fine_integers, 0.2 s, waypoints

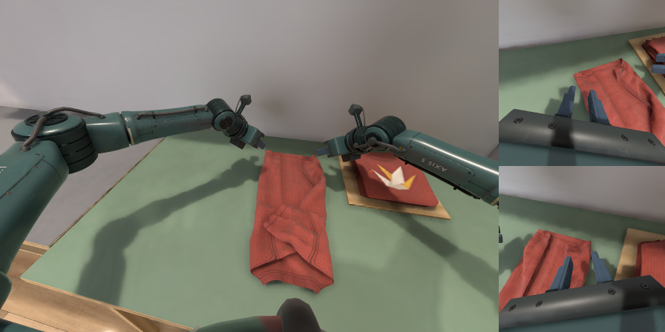R 681 -119 89, 62 37 -70, 51 -86 0, 35. L 672 101 94, 59 -37 -72, -53 -85 1, 25. Base. Head 11 39. Camera 113 17 457, 76 15 -63, 20 -98 0
68061,-11888,8891,-26188,-7284,-11105,3516,67230,10105,9419,26271,-7442,10601,2458,0,0,0,1993,6818

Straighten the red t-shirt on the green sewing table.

68567,-10357,8291,-26193,-7273,-11102,3516,67234,10110,9415,26270,-7442,10600,2458,-4,1,0,1993,6819
